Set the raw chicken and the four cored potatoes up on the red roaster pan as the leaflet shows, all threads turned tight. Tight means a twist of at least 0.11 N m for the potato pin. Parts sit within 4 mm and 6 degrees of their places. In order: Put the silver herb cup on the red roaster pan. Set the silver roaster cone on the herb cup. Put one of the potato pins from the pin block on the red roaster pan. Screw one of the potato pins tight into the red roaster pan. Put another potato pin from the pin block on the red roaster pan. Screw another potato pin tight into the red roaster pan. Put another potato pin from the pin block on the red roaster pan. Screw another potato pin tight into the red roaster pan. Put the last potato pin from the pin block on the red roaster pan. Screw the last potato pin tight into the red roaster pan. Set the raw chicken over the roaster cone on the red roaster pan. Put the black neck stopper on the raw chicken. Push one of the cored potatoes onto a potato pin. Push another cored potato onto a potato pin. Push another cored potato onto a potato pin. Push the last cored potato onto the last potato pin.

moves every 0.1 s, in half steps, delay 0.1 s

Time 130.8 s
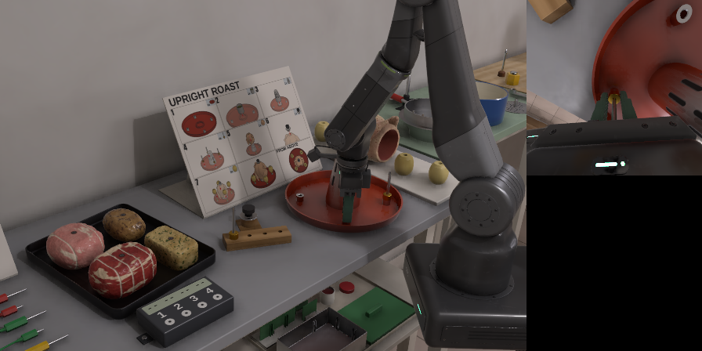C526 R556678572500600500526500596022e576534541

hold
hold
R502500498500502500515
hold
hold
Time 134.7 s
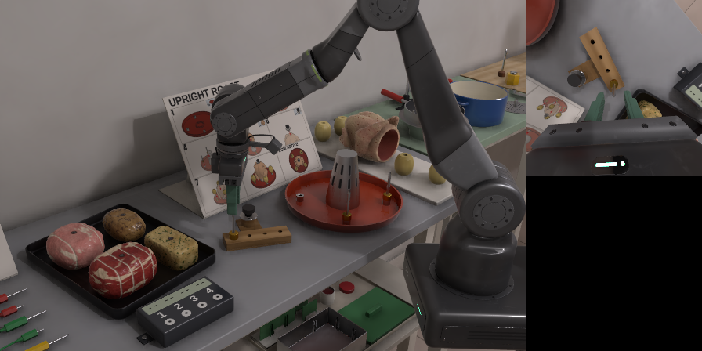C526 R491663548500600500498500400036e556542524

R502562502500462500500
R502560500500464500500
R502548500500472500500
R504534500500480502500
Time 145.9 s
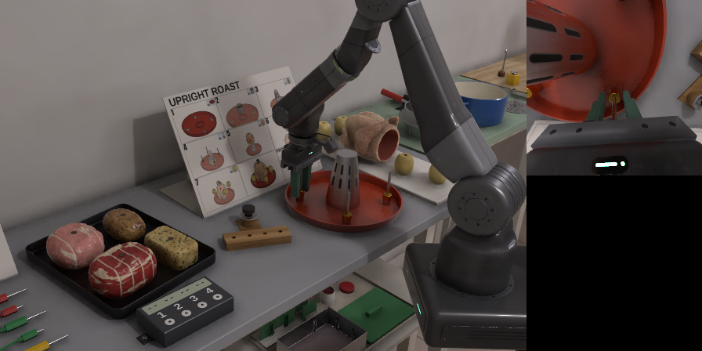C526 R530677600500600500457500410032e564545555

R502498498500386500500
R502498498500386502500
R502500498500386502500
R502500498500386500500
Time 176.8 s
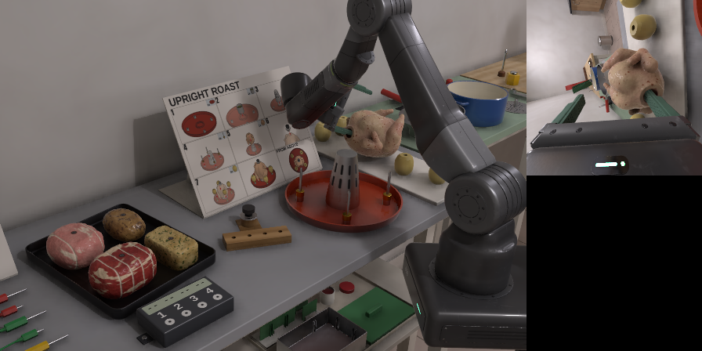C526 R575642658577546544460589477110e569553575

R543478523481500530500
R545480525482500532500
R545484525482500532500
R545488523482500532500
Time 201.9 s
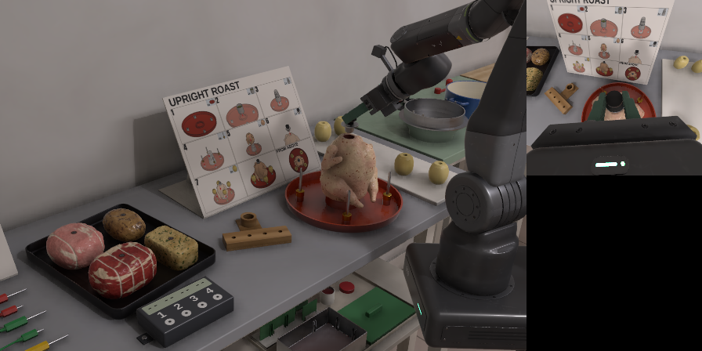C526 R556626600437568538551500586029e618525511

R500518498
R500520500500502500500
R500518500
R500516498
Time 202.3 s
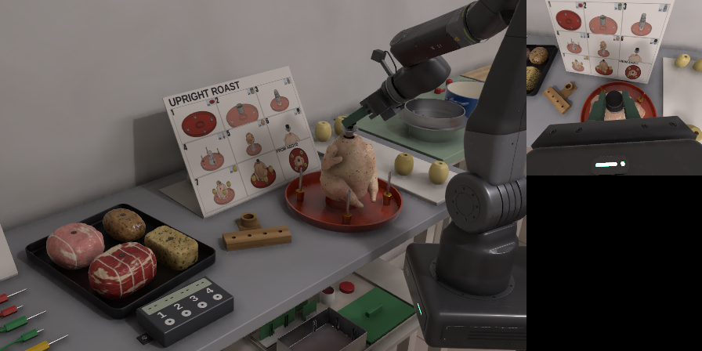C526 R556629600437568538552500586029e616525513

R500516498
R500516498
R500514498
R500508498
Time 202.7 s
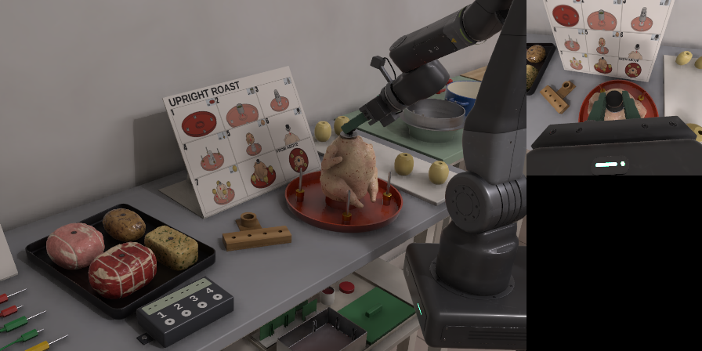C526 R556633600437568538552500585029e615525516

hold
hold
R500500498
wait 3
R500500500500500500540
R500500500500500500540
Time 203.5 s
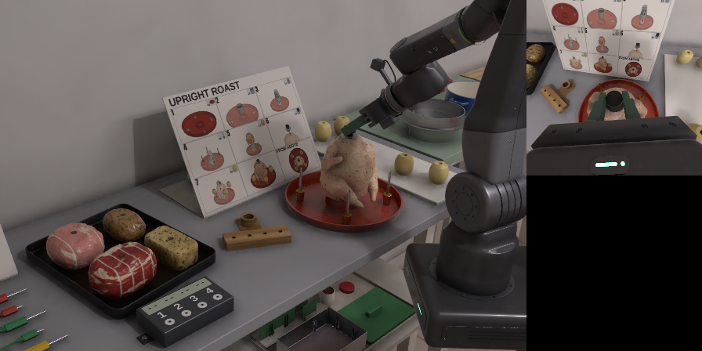C526 R556633600437568538552500585029e615525517

R500500500500500500540
R498500498500500500540
R498500498500500500540
R500500498500500500540
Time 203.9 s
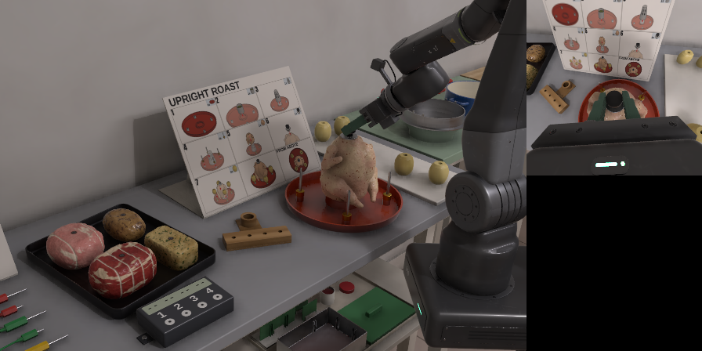C526 R556633600437567538552500586039e615525517

R500500500500500500533
hold
hold
hold
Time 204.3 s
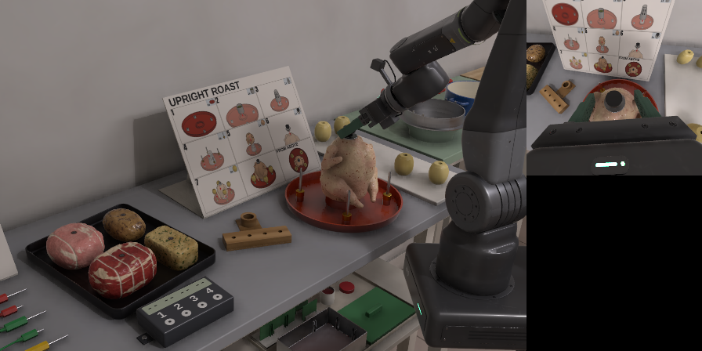C526 R556633600437568538552500586072e615525517

R504490498502502500500
R511470493504504502500
R524456497507512507500
R544456515511528511500
R560468535512542513500
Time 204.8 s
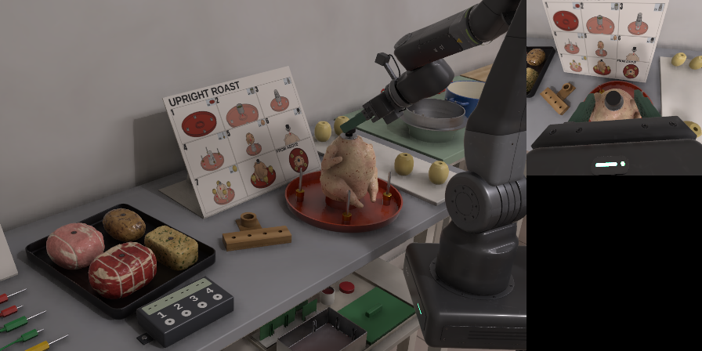C526 R560627600437564545558499582072e620525507

R572484548508550513500
R577506554503554512500
R579528553499554508500
R578548549494552505500
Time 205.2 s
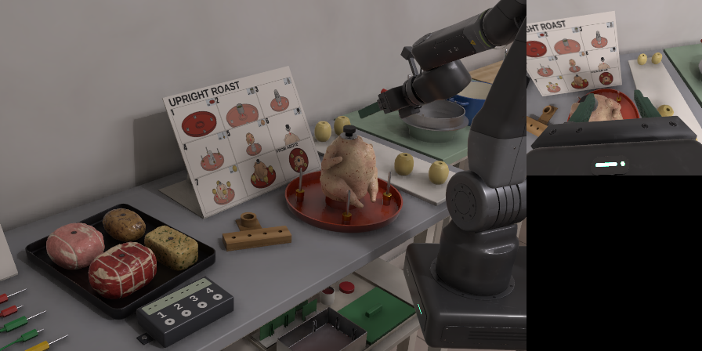C526 R575625610453556568583502555072e618525506

R574570546490552501500
R569584544486552498500
R566590547485552496500
R560590550487550493500
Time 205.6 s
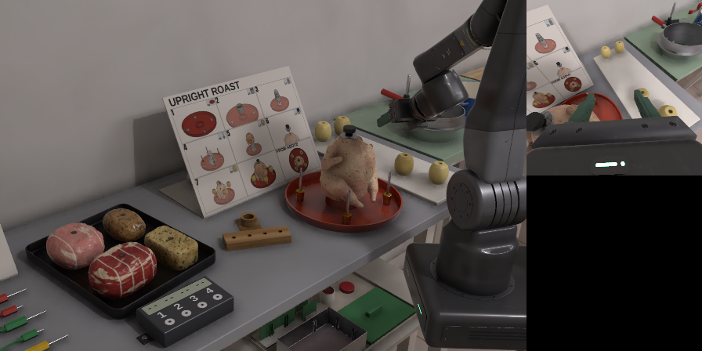C526 R591640620480562576598506520072e611525527

R549584555491548493500
R536572554495542493500
R523554544497530492500
R511536529499520494500
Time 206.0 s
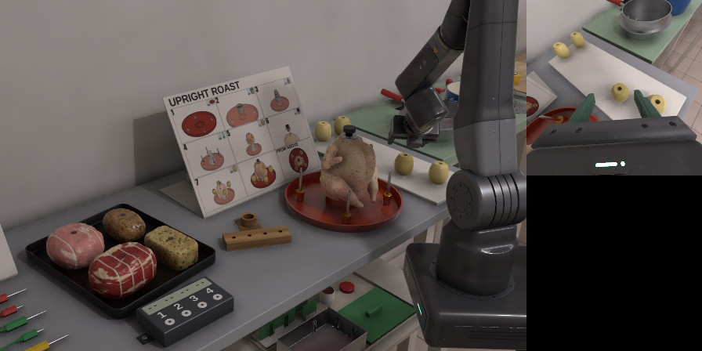C526 R601656632508567574599502488072e603531552

R506516513
hold
R500498498500500500500
hold
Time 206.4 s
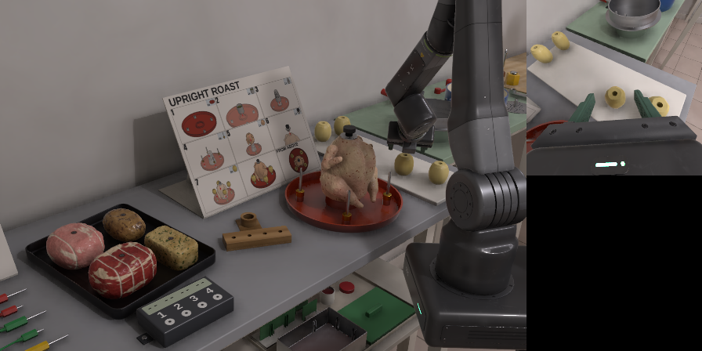C526 R602659634514567573598500482072e602533556

hold
R501518508
R502540518
R503556524
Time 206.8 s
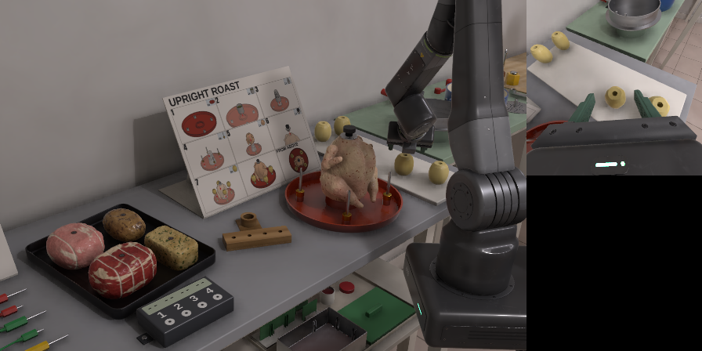C526 R602662636514567573598500482072e599535562

R505556524
R504548518
R502538514
R501522506
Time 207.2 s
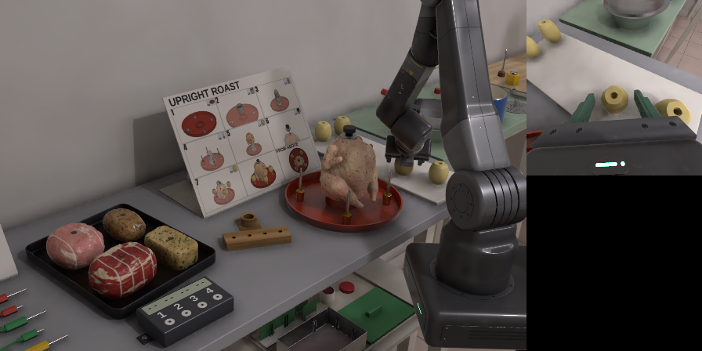C526 R603673641514567573598500482072e594544575

hold
hold
hold
hold
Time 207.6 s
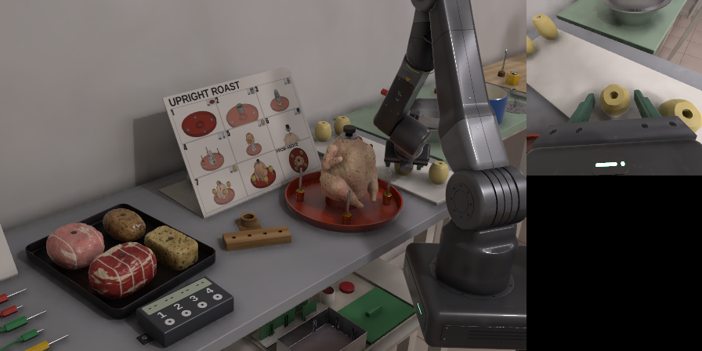C526 R603675641514567573598500482072e593544576

hold
hold
R502498498
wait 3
R500498500500500500469
hold
R500498498
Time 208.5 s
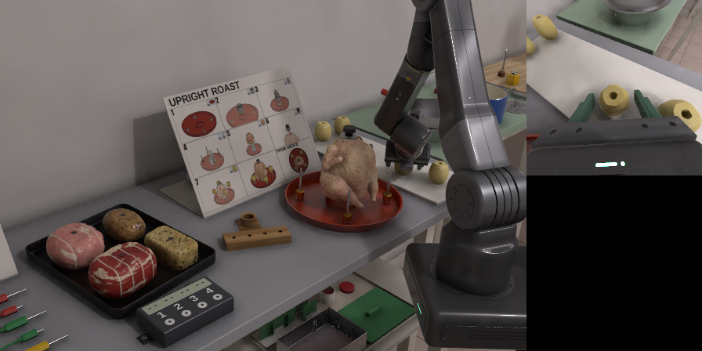C526 R603675642514567573598500482067e594544576

hold
hold
hold
R500486498
R500464498
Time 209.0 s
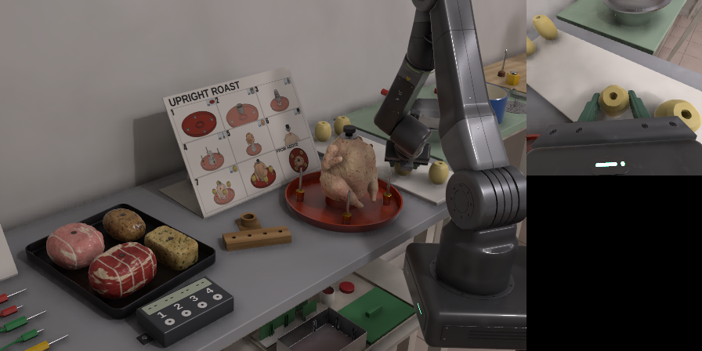C526 R603674642514567573598500482051e594544575

R496438498500502500500
R484416498500506500500
R462412498500506502500
R437420499500506502500
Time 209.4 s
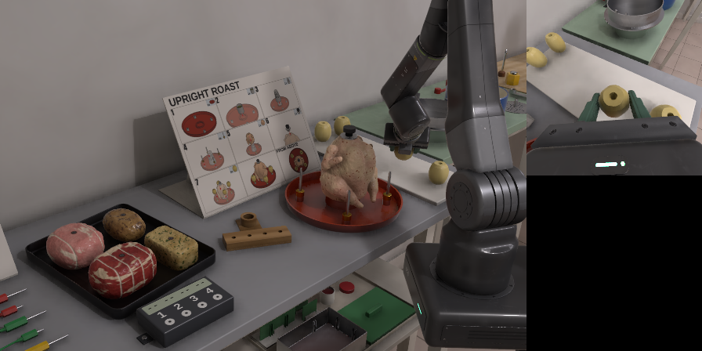C526 R599659641516567573598500478051e601534559

R420434501500506500500
R411444500500506500500
R407452498500506500500
R407452495500506500500
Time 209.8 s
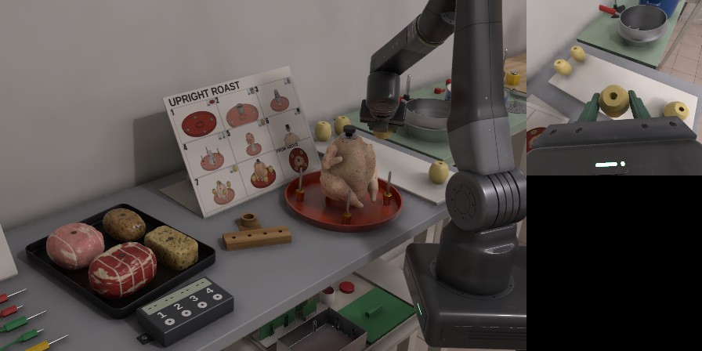C526 R581646642520567572596500473051e599531551

R406454489500506502500
R407458478500506502500
R410464466500506500500
R412470454500506500500
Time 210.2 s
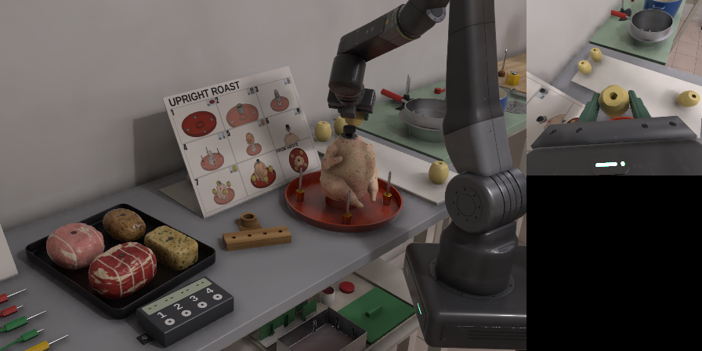C526 R561637637523567570595500469051e593531547

R419478441500506500500
R426484430500506500500
R433490421500508500500
R440498414500508500500
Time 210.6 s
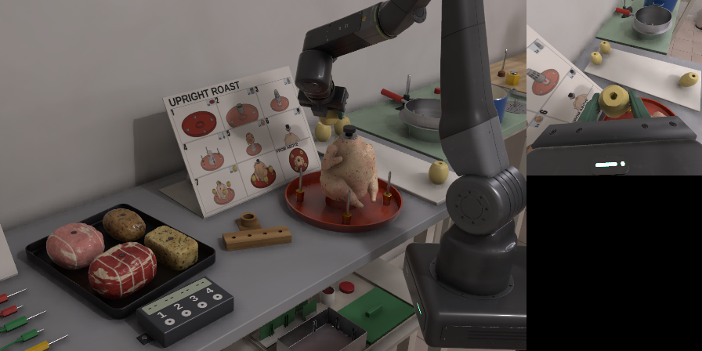C526 R545634623527567569593500464051e587531542

R446510414500506500500
R448524417500506500500
R458544430500508500500
R470566449500508500500
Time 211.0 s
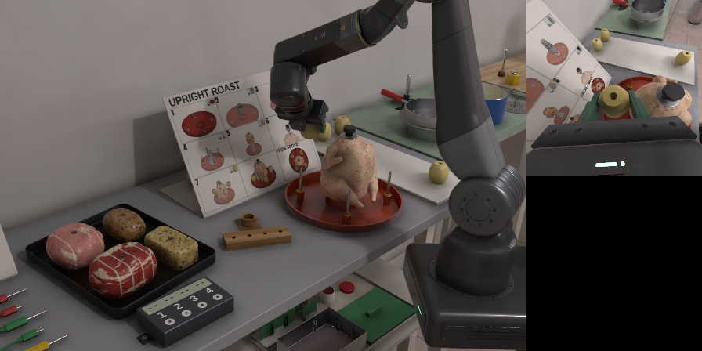C526 R533639606531567568591500459051e577534540

R484570470500506500500
R494558487500504500500
R502536496498502502500
hold
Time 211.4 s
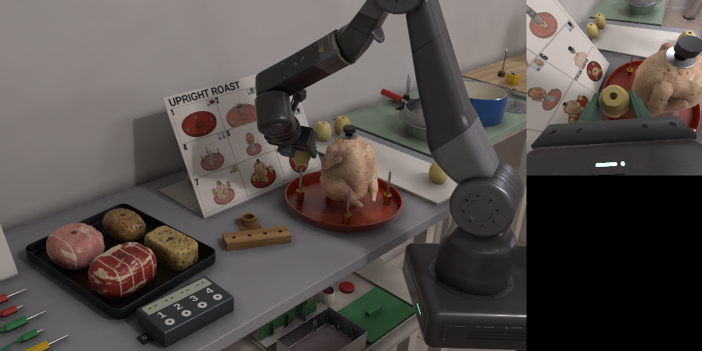C526 R531652602533567567590500456051e568539543

hold
R502498498
hold
R502502498
R502508500
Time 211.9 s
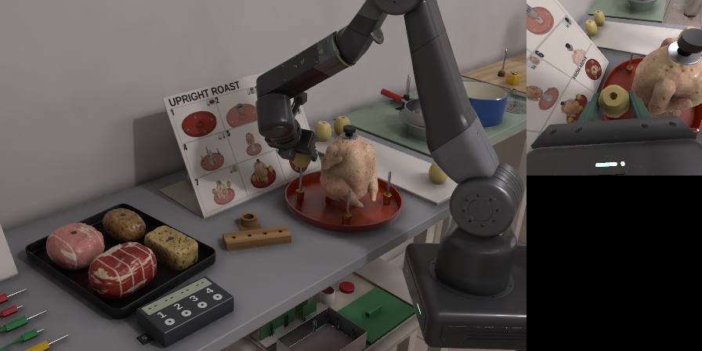C526 R531652602533567566590500456051e568539543

R502512500
R504514500
R504520500
R502526498
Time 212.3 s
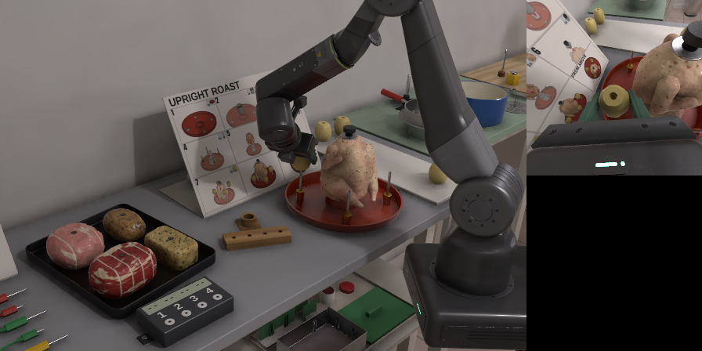C526 R531655603533567566590500456051e565540545

R502534498
R502544498
R502544498
R502538498
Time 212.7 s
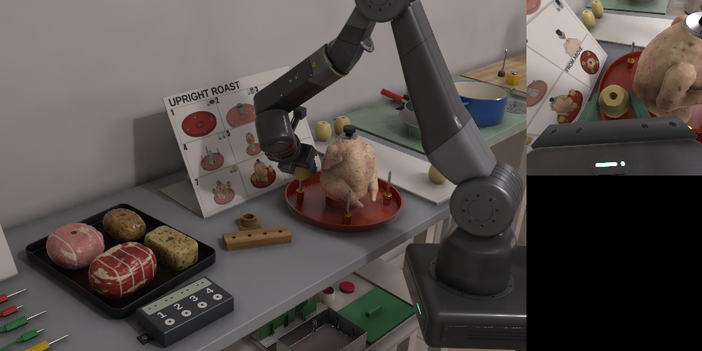C526 R532664603533567566590500456051e559545548

R502530498
R502522498
R502512498
hold
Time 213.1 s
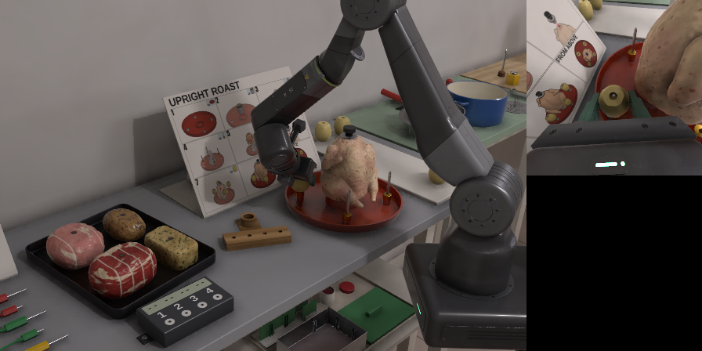C526 R531670603533567566590500456051e556548549

hold
R502498498
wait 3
R502498500500500500516
hold
hold
R502498498
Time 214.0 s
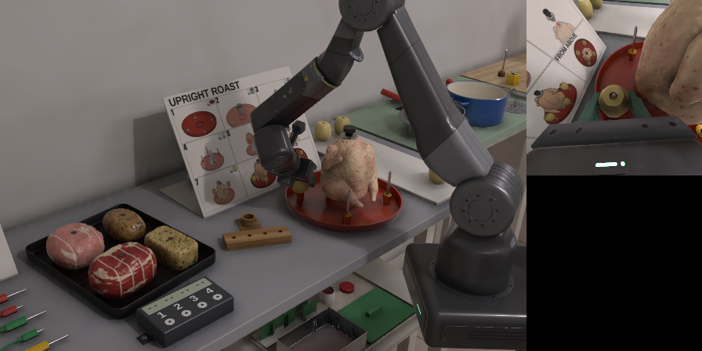C526 R531670603533567566590500456056e556548549

hold
hold
R502490496
R499468490500498502500
R494444487499490506500
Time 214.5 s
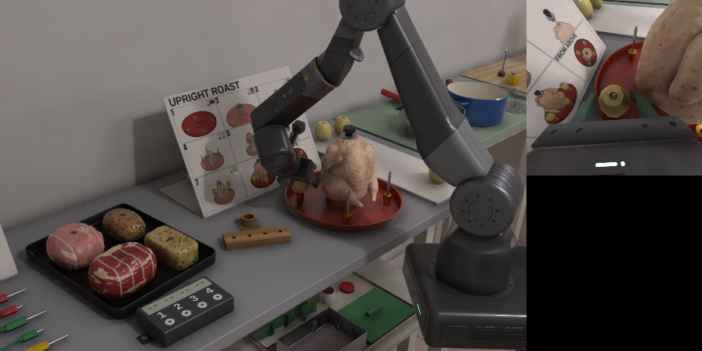C526 R531668602532567566590500456067e558546548

R493420489497480512500
R491404493498472518500
R489398495500466520500
R494398497504466520500
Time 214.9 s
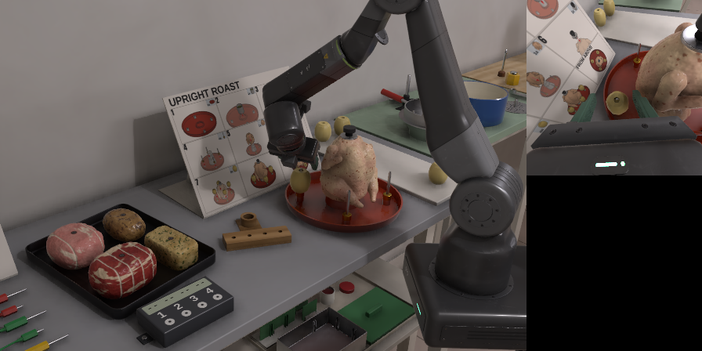C526 R529651600514570569595509471067e578533538

R502396498508468519500
R521396504510470517500
R545404509514474513500
R570420516515480510500
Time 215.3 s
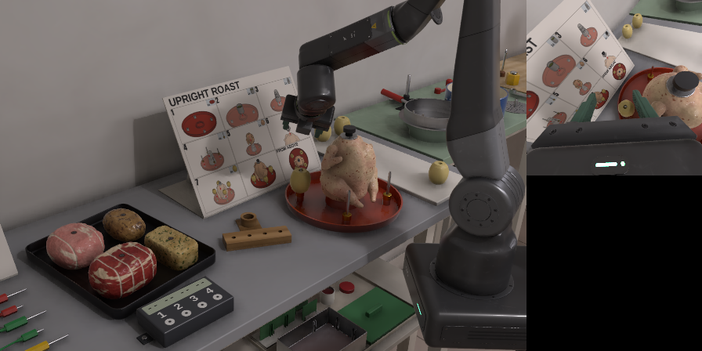C526 R531629601488566574597523495067e603525525

R589444520515486504500
R601464525512492499500
R608478526511496495500
R610488528513500492500
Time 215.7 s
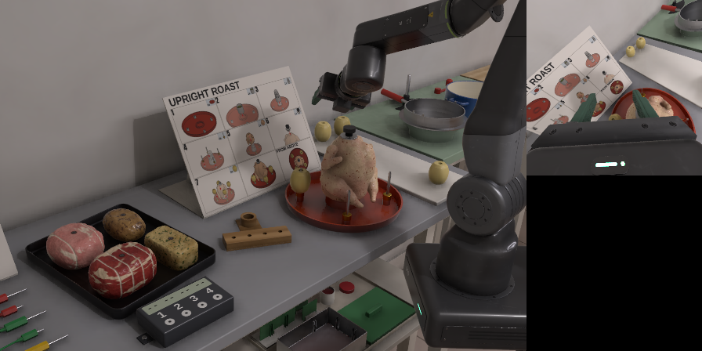C526 R551618606480559578597524507067e620525511

R612502526511502491500
R610516526507504487500
R608530526504504485500
R603542524500504484500
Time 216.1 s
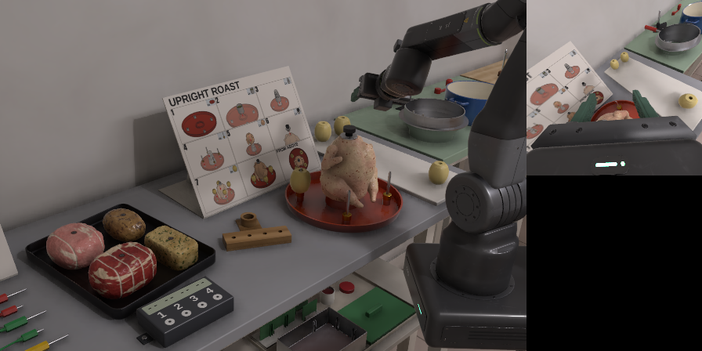C526 R574620611484554583598517508067e620526503

R599556523496504484500
R595566521492504485500
R589572520488502485500
R584576517488502487500
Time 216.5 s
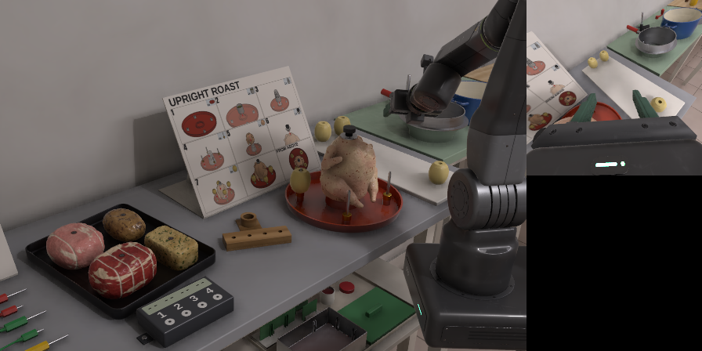C526 R595632616492558581600506506067e615525514

R582578517489502491500
R582578517489502493500
R580574517491500495500
R570566514494500497500
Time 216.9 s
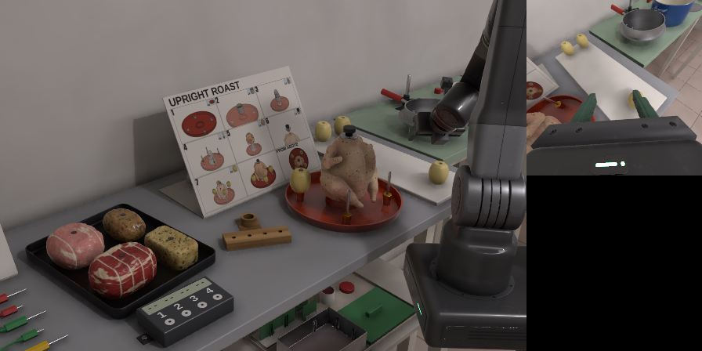C526 R613649620496565576600501505067e619527537

R555552510496500498500
R535534506
R516514502
hold
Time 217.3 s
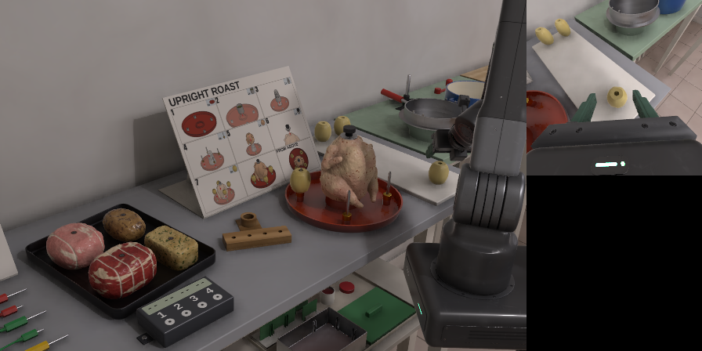C526 R624659622496567574600500506067e626530549

R498498498
hold
hold
hold
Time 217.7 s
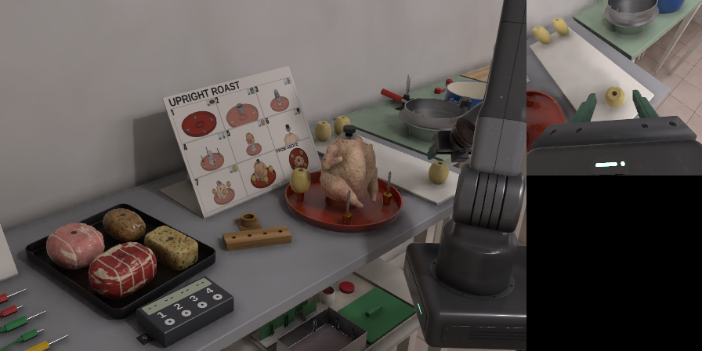C526 R624659622496567574600500505067e626530550

hold
hold
R496498498
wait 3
R499520506500500500506
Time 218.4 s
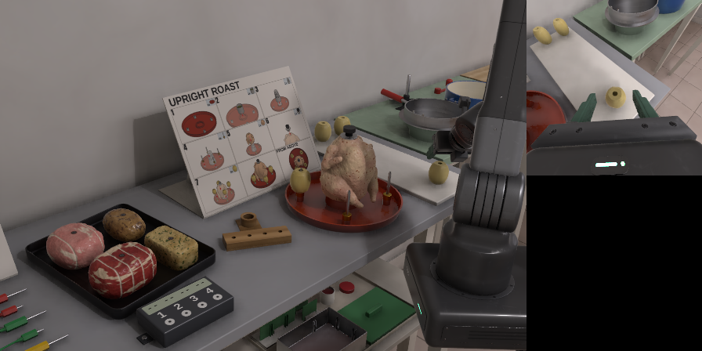C526 R623659622496567574600500505067e626530549

R498542516
R499556524
R499556524
R498550520
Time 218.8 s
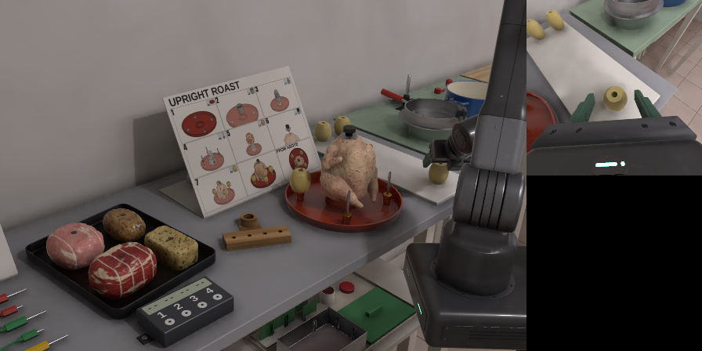C526 R623670627496567574600500505073e633538566

R498538514
R497522506
hold
hold
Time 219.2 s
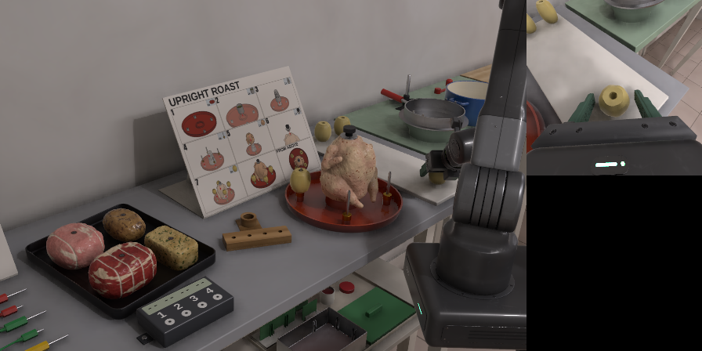C526 R623675630496567574600500505073e636543574

hold
R498498498500500500469
hold
hold
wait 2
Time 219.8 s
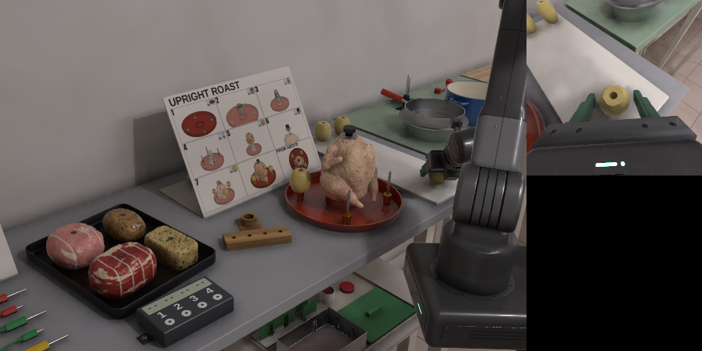C526 R623675629496567574600500505052e635543574

hold
R498496498
R496476498500494500500
R492456499500486500500
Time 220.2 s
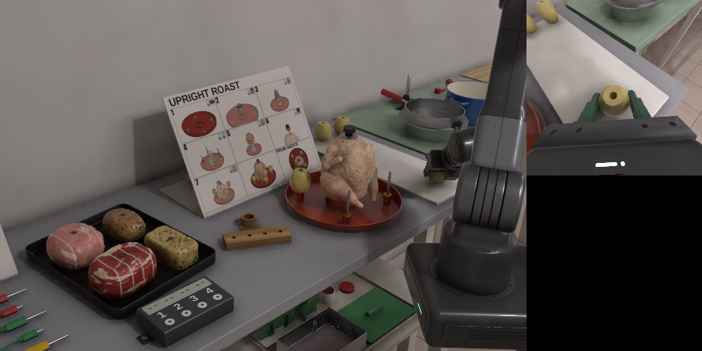C526 R623673630495567574600500507051e634542572

R476450503500472500500
R461454508500460500500
R443462515500450500500
R424470521500442498500
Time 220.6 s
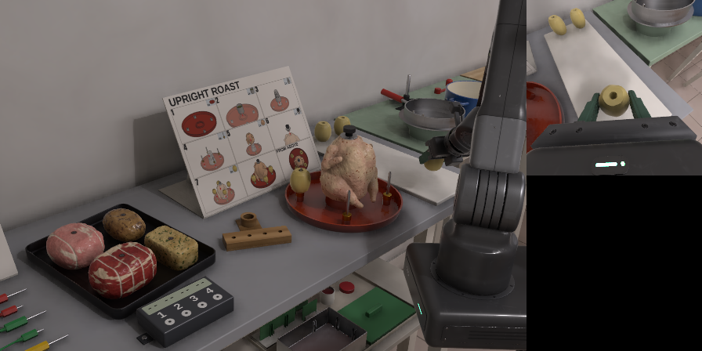C526 R615664631474567570594500534051e626535561

R408476521500436498500
R401478517500434500500
R401478511500434500500
R404476503500434500500
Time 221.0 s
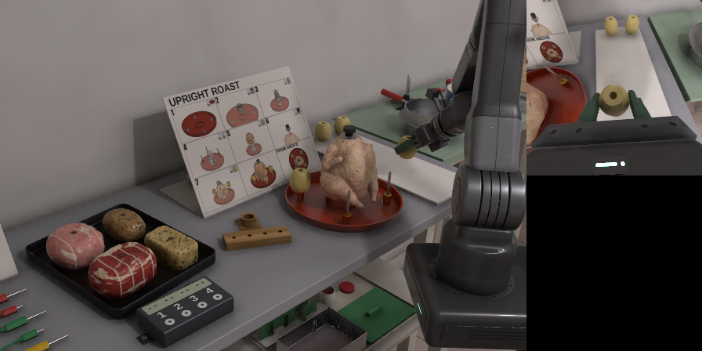C526 R595659636446567550568500574051e619535564

R405476493500434500500
R405476483500434500500
R405478475500434500500
R408476468500436502500
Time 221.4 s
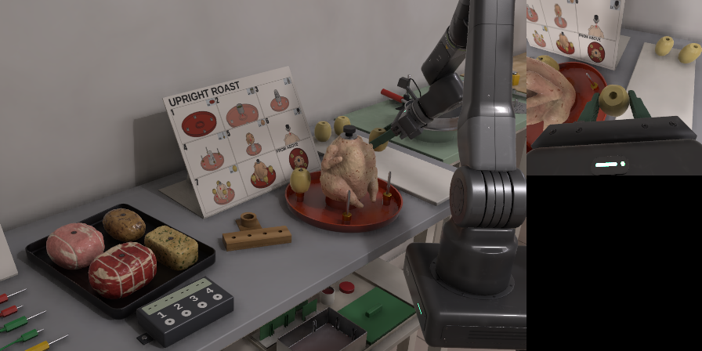C526 R575654633429568518525500597051e611537568

R412476466500438502500
R418478465500440502500
R434488471500448500500
R462502480500460500500
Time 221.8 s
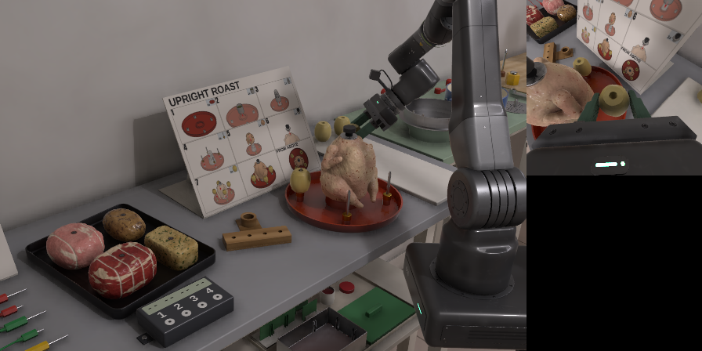C526 R558650626428568486481500598051e603540572

R485510490500476502500
R495506494500490502500
hold
hold
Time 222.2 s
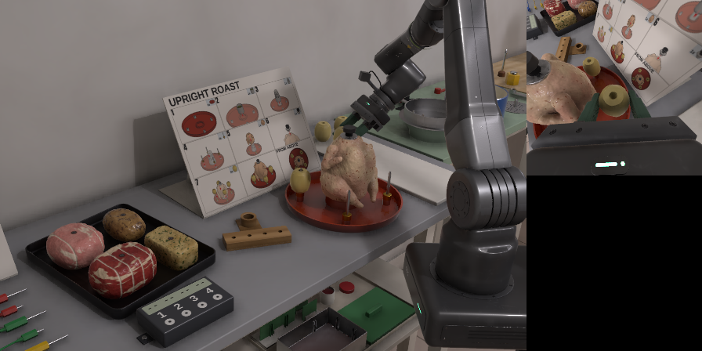C526 R555652625429567478470500596051e601542575

hold
hold
hold
R502500500
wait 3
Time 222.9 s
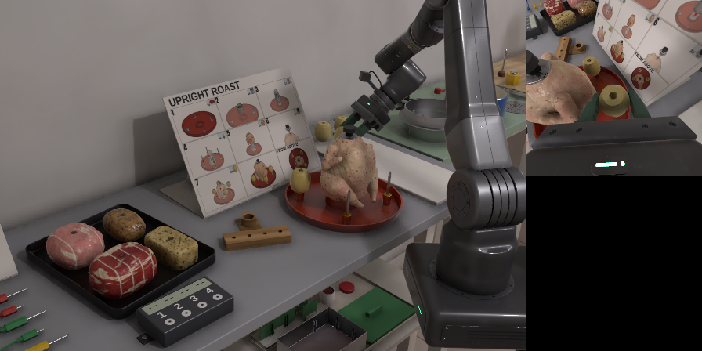C526 R556652626429567478471500596051e601542575

R500504496
R500512496
R500516496
R500518498
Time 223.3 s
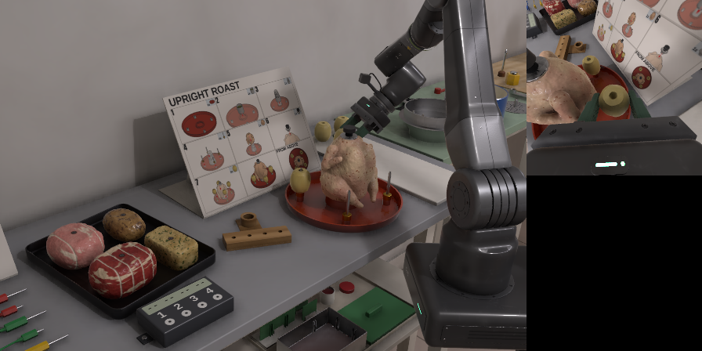C526 R556654625429567478471500596051e601543576

R502524498
R502530498
R500538498
R500544498
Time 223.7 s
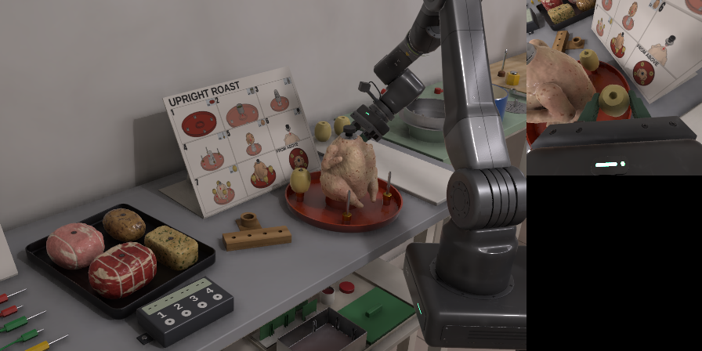C526 R556661625429567478471500596051e600546581

R500542498
R500536498
R500526498
R500516498
